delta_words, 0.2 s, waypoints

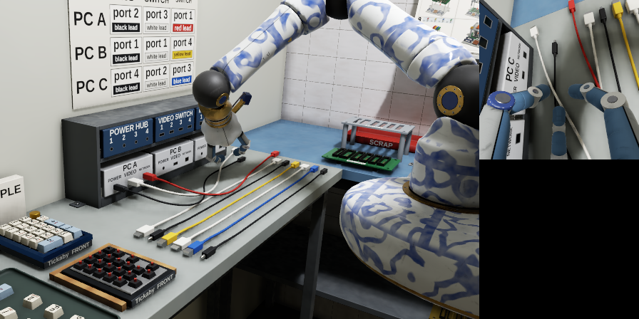R -11 319 1115, 14 69 71, 39 62 -68, 28, tips 0 -22 146, 19 11 147, -19 11 147. Base. Camera 383, 2 29 96, 100 -6 0

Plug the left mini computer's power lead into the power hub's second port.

R right 10 away 23 cw 15 tipleft 10 close 1i500500500m500500500 B500500500
